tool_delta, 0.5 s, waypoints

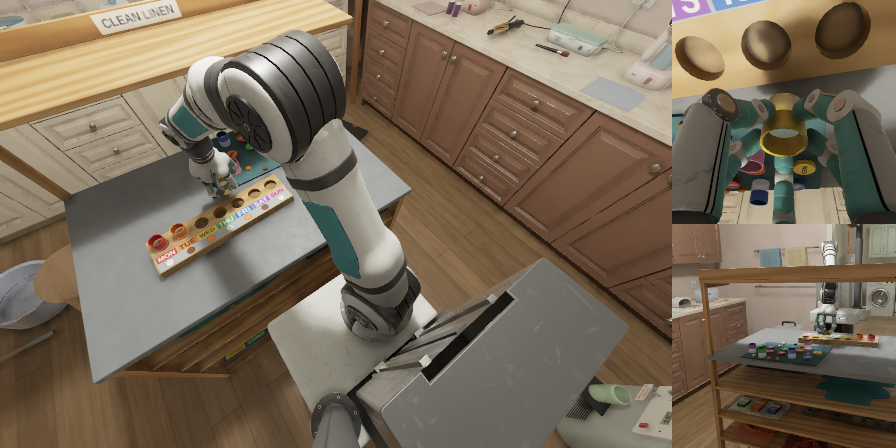R -352 597 516, -9 97 21, -89 -18 42, 34, tips 0 -26 146, 25 -8 146, 15 19 146, -14 20 146, -23 -8 146. Base. Camera 676, 0 85 52, 100 0 0

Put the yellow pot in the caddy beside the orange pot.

R610499482502498511486t500507497i489504495m492490495r507490495l511505495 B500500500
